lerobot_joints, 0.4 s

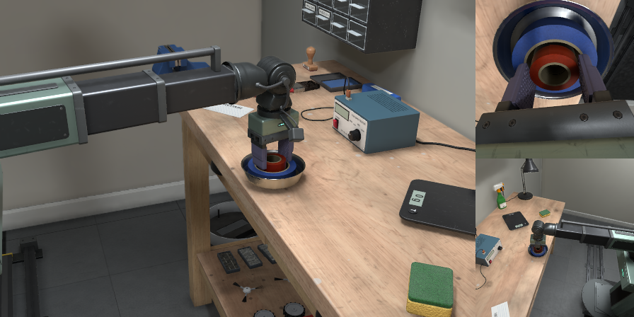R joints -7 126 126 0 -90 83, 696 84 54, 0 0 -100, -97 -24 0, 56. Torso joints 647. Camera 253 -936 610, 30 84 -45, 94 -34 0
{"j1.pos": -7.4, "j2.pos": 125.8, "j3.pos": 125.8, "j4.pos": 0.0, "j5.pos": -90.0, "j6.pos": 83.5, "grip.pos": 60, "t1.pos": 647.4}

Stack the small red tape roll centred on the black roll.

{"j1.pos": -7.4, "j2.pos": 125.8, "j3.pos": 125.8, "j4.pos": 0.0, "j5.pos": -90.0, "j6.pos": 83.4, "grip.pos": 78, "t1.pos": 645.1}
